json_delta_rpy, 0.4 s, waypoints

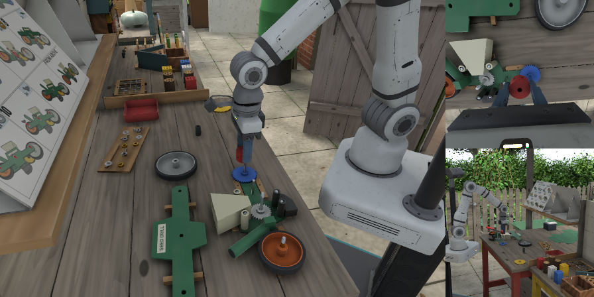R 368 291 116, 0 0 -100, 68 -74 1, 42. Base. Camera 101 865 568, 41 -71 -57, -87 -50 0

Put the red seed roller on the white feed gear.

{"arm": {"position": {"x": -88.6, "y": 75.2, "z": -7.7}, "rotation": {"roll": 0.3, "pitch": 0.2, "yaw": 0.0}, "grip": 0.29}, "base": {"forward": 0.1, "left": 0.0, "turn_left": 0.0}}
